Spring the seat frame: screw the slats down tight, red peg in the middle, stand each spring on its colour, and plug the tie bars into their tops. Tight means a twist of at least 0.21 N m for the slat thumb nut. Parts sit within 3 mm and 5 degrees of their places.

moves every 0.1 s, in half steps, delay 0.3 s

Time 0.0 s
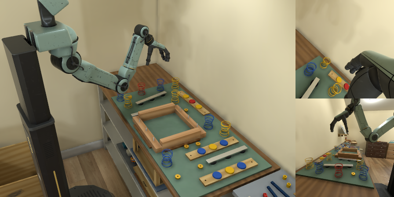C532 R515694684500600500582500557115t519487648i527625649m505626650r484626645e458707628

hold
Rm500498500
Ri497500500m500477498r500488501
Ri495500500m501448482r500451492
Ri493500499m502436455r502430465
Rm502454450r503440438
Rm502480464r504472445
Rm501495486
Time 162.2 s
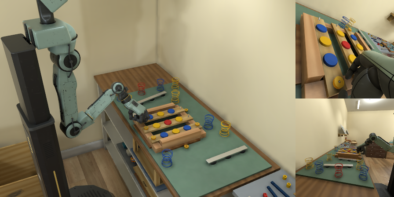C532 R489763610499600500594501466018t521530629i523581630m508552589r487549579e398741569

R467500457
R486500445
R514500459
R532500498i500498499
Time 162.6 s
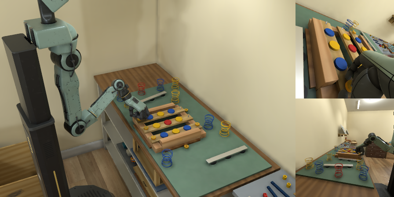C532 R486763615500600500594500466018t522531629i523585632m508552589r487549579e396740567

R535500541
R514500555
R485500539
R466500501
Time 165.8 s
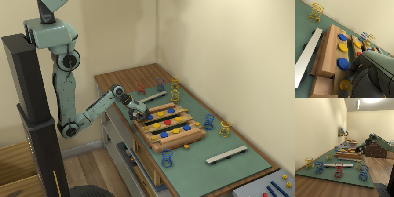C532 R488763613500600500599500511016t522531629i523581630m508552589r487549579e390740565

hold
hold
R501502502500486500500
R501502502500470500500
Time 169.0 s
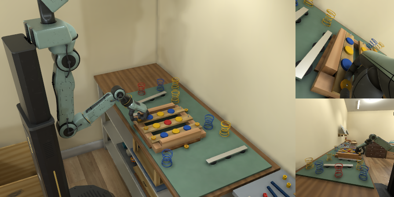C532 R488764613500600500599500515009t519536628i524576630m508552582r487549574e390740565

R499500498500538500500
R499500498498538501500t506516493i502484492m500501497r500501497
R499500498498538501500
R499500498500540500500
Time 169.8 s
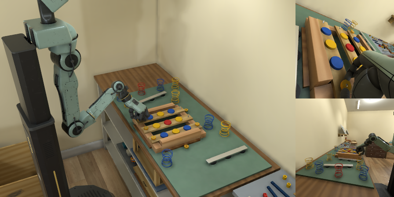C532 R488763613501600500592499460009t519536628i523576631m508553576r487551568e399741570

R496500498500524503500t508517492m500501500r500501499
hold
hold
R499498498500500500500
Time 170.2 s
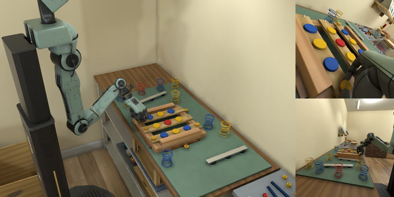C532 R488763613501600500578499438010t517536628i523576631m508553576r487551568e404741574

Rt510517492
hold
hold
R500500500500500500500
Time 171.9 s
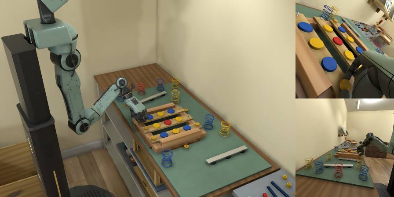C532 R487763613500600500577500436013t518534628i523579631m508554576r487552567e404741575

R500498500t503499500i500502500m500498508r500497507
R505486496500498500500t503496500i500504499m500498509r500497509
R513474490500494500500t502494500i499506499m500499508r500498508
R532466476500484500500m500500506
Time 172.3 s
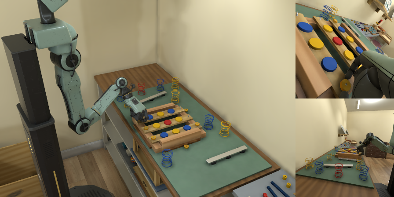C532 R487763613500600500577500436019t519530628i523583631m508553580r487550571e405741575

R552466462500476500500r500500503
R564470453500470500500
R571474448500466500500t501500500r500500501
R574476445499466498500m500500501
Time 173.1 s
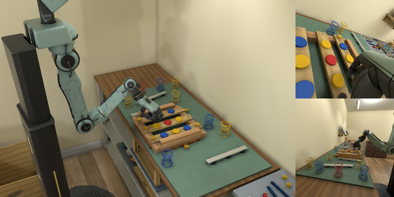C532 R510751596499600500595501468027t522524628i522589630m508552590r487548579e413740576

R574478445500466497500
R574480445500466497500
R574482445499466498500
R574488445500466500500
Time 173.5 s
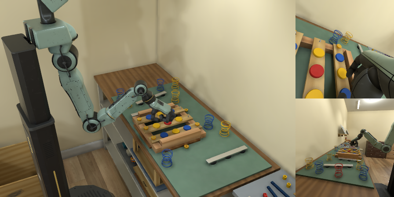C532 R526746584499600500600501495027t522524628i522589630m508552590r487548579e426738574

R574498445502466499500
R571512445500466497500
R568528447499468498500
R555552460500474500500
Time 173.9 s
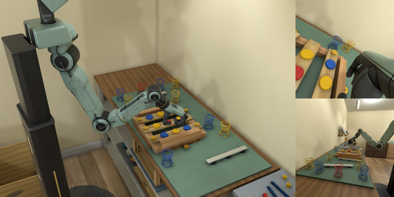C532 R543744572499600500598501522027t522524628i522589630m508552590r487548579e443732568

R539572472502482499500
R519584485500490497500
R505584496
R498572501
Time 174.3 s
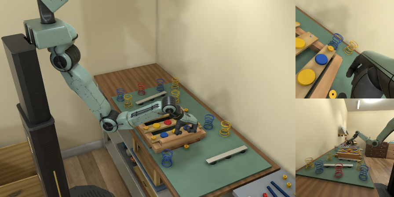C532 R555754562499600501591501542027t522524628i522589630m508552590r487548579e452727561

R498554504
R498530504
hold
hold
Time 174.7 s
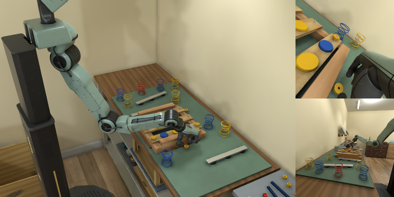C532 R556769561500600500590500543027t522524628i522589630m508552590r487548579e449729562

hold
hold
hold
R500498500
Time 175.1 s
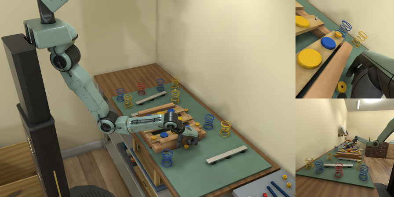C532 R556770562500600500590500543027t522524628i522589630m508552590r487548579e448729562

Re503512500
Re504520499
Re506524498
Re509524498
Re509528498
Re510532497
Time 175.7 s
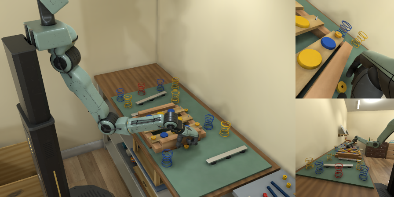C532 R556770562500600500590500543027t522524628i522589630m508552590r487548579e449733562

R500498500e512534499
Re513534497
Re513532497
Re513530497
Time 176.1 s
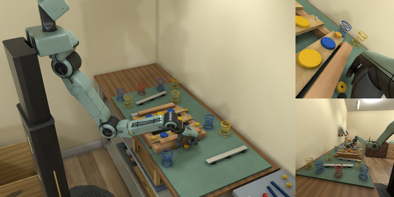C532 R556770562500600500590500543027t522524628i522589630m508552590r487548579e451740561

Re513530497
Re515530496
R500500500e515530496
Re513524497
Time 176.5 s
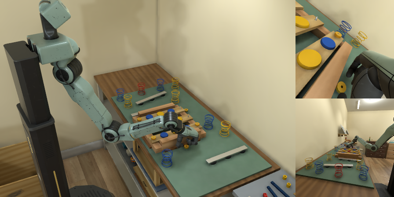C532 R556770562500600500590500543027t522524628i522589630m508552590r487548579e454747561

Re510518497
R500502500e509514498
Re506510498
hold
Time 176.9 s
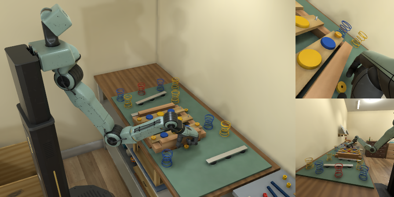C532 R556770562500600500590500543027t522524628i522589630m508552590r487548579e456752560

hold
hold
hold
R500514500t500503500i500497500
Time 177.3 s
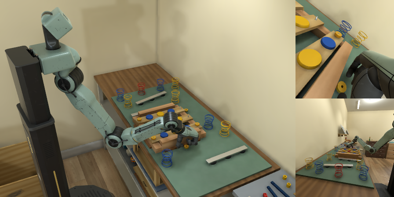C532 R556770562500600500590500543027t522524628i522589630m508552590r487548579e457754560

R500526500t500505500i501495500
R500526500
R500516500t500504500i501495500
R500508500i500495500
hold
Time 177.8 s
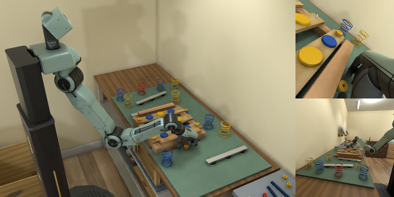C532 R556774562500600500590500543022t522527628i523585630m508552590r487548579e456755560

Rt500502500i500495500
Rt500503500i501495500
hold
Rt500503500i501495500
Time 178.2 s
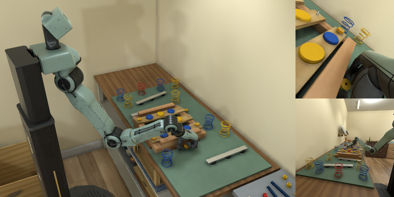C532 R556775562500600500590500543016t522530628i523580630m508552590r487548579e455755560

Rt500499500i499500500
Rt500501499i500498499m500500499r500500499
R500498500t500504498i500497498m500500496r500500497
R500484500t501505498i501495498r500500496
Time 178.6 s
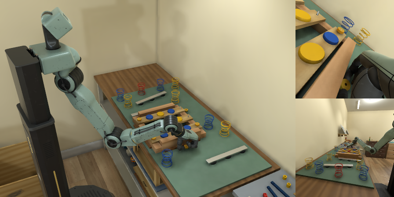C532 R556775562500600500590500543011t522533629i524575631m508552590r487548579e455755560

R498464501m500500496
R500440503t500504499i501493498m500500496r500500497
R501422507m500500496r500500497
R501416527500494500500m500500496r500500497
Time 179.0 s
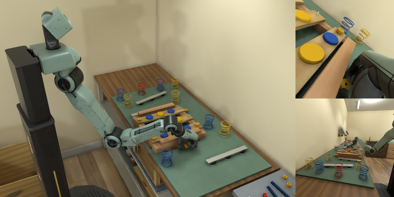C532 R556773562500600500590500543010t523535628i524575630m508552586r487548576e456754560

R501422550498490501500t500504498m500500496r500501497
R500440571500488503500m500500496r500501497
R499460587501484502500
R499478597500482500500m500501497r500501497
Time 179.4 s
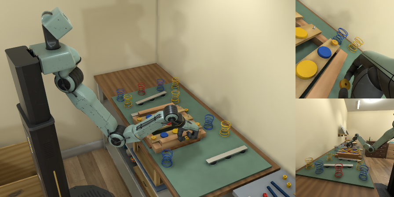C532 R556756566501600500589499545009t523535629i524575631m508552581r487548573e464749561

R499492600500482500500
R499502600502482499500
R499506600502482499500m500501499r500502499
R499510600501482502500
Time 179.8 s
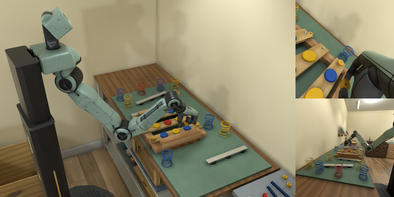C532 R556749585500600499583500556009t523535628i524575631m508553577r487550569e468746570

R499512597501482502500
R499512597502482499500
R498512598502482499500
R499512600502482499500
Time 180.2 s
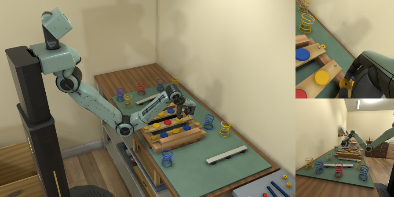C532 R556750607499600499574501567010t523535628i524575631m508554576r487552568e469745579

R499512597502484499500
R499514590502484499500
R499516577500486500500
R500518553502490499500
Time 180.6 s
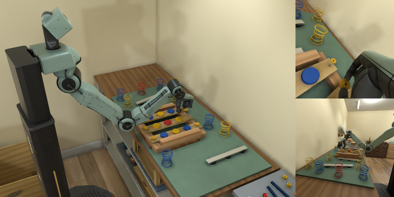C532 R556753629500600500565500576010t523535628i524575631m508554576r487552568e470743589

R500520530502494499500
R499514511
hold
hold
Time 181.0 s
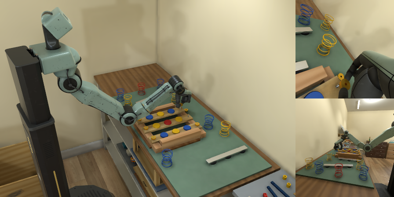C532 R556757644500600499557501582010t523535628i524575631m508554576r487552568e471741594

hold
hold
R500504497
R502508496
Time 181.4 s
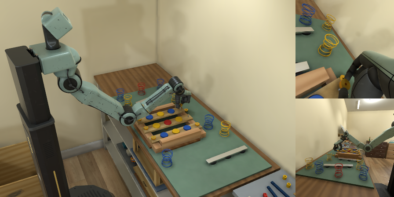C532 R555758645500600500557500582010t523535628i524575631m508554576r487552568e470741594

R500508497
R500506500
R500508500
R500508500
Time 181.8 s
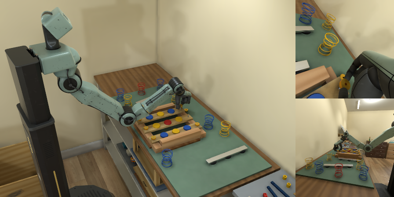C532 R556760645500600500557500582010t523535628i524575631m508554576r487552568e470742594

R500508500
R500508500
R500508500
R500506500
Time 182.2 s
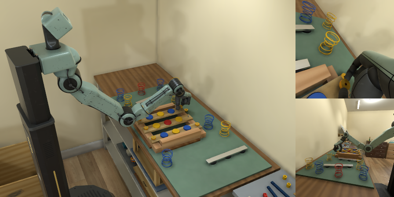C532 R556761645500600500557500582010t523535628i524575631m508554576r487552568e469742593

R500504500
hold
hold
Rt500502499i501496498
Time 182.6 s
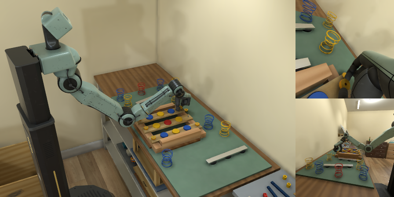C532 R555763645500600500557500582010t523535629i524575631m508554576r487552568e469743593

R500502500500498500500t499500500i500499500
R497502500500486500500t500499500i500501500
R497504500500472500500t500499500
R498504501500466500500t500499500i500501500
R497500500500468500500t500498500
R481500495501482502500t500494501i499503499
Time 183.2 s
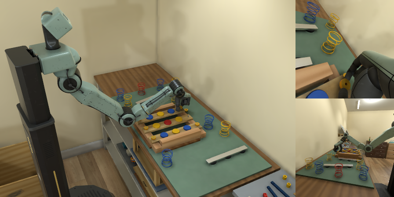C532 R555763645500600500547500588012t523534629i523577631m508554576r487552568e470741593

R471498489501492502500t500496500i500503499
R504498482500490500500t500499500
R547498482500482500500
R549500505498478501500
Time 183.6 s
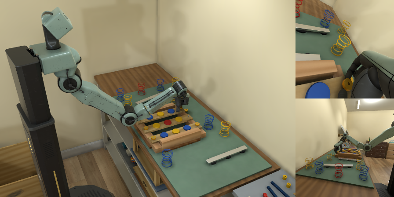C532 R552763644500600500533500594019t523529629i523581631m508554576r487552568e471741592

R524500527500478500500i500496499
R476498531502478499500i500499500m500499503r500499503
R442496517499480498500m500499507r500497507
R453500488500488500500r500497507
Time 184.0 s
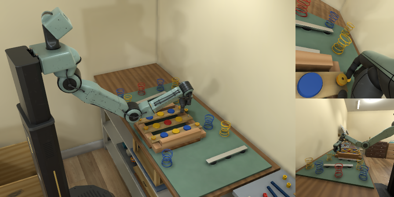C532 R559763645499600500518500598018t523531629i523581630m508554576r487552568e480732593

R486500468t501502499m500499506r500499505
R531502471t500501500m500499506r500500504
R557502489m500500505r500500504
R548500513m500500504
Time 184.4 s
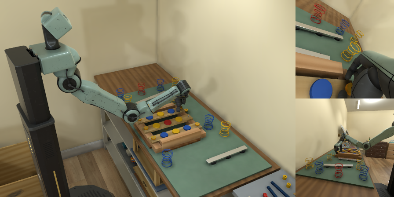C532 R551763644501600500508500600017t523531629i523581630m508553583r487549575e476736592

R518500529
R472498526
R441498513
R452500487
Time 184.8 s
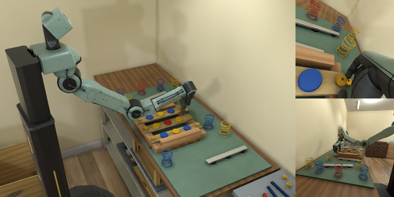C532 R559763646499600500508500600016t523531629i523582631m508552588r487549579e482728593

R486500468t501502499
R531500471m500500501r500499501
R557502489
R548500513
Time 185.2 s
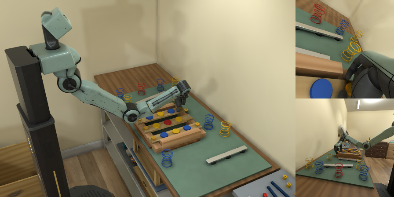C532 R551763644501600500508500600017t522531629i523581631m508552589r487549579e476736592

R516500531
R471498528
R440498511
R452500487
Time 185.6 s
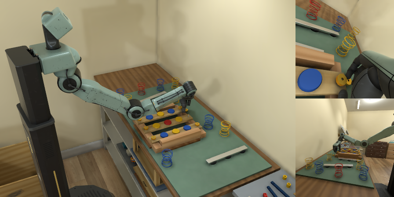C532 R559763646499600500508500600016t522531629i523582631m508552590r487548580e482728593

R485500471
R531500471
R559502487
R548500513
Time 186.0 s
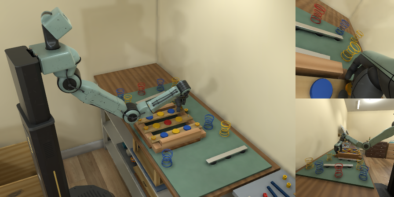C532 R551763644501600500508500600017t522531629i523581631m508552590r487548580e476736592

R515500529
R471498528
R441498513
R453500488
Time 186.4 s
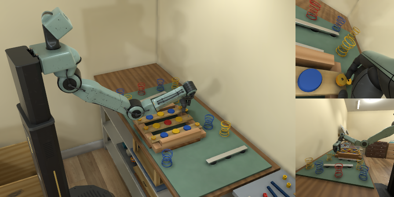C532 R559763646499600500508500600017t522531629i523582631m508552590r487548580e482728593

R484502469
R529500472
R557500489
R548500513
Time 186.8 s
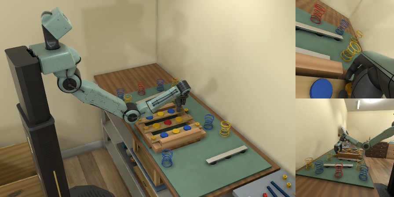C532 R551763644501600500508500600017t522531629i523581631m508552590r487548580e476736592

R516500531
R471498528
R440498511
R452500487
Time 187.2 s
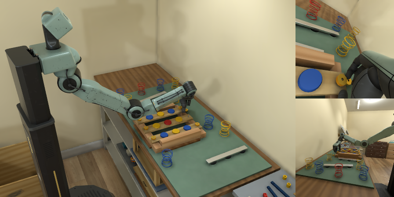C532 R559763646499600500508500600017t522531629i523582631m508552590r487548580e482728593

R485500471
R529502472
R559502487
R548500513
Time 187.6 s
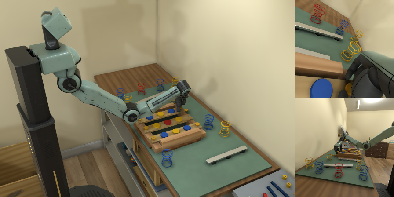C532 R551763644501600500508500600017t522531629i523581631m508552590r487548580e476736592

R515500529
R471498528
R441498513
R452500487
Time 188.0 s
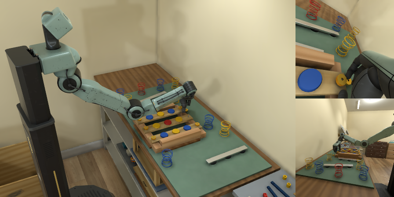C532 R559763646499600500508500600017t522531629i523582631m508552590r487548580e482728593

R484500469
R529500472
R557502489
R548500513
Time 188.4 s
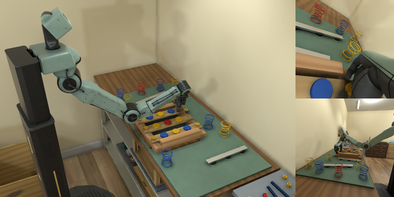C532 R551763644501600500508500600017t522531629i523581631m508552590r487548580e476736592

R516500531
R472498529
R441498513
R452500487
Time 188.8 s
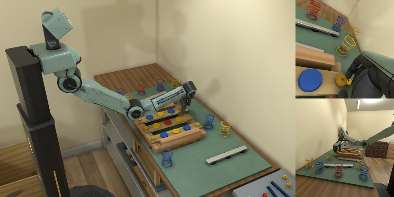C532 R559763646499600500508500600017t522531629i523582631m508552590r487548580e482728593

R484502469
R529500472
R557502489
R548500513
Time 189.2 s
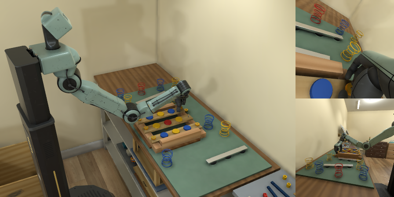C532 R551763644501600500508500600017t522531629i523581631m508552590r487548580e476736592

R515500529
R471498528
R441498513
R453500488
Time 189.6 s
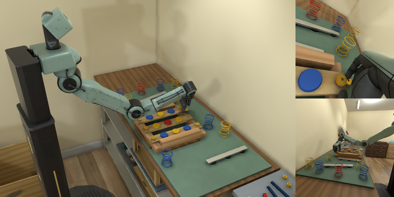C532 R559763646499600500508500600017t522531629i523582631m508552590r487548580e482728593

R484500469
R531500471
R558502483
R545500493
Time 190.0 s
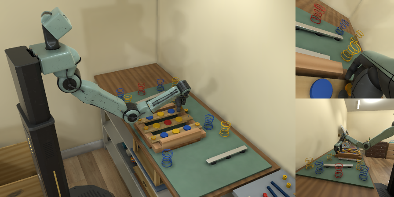C532 R551763644501600500508500600017t522531629i523581631m508552590r487548580e476736592

Ri500496499
R502498496i500497499
hold
R501498504
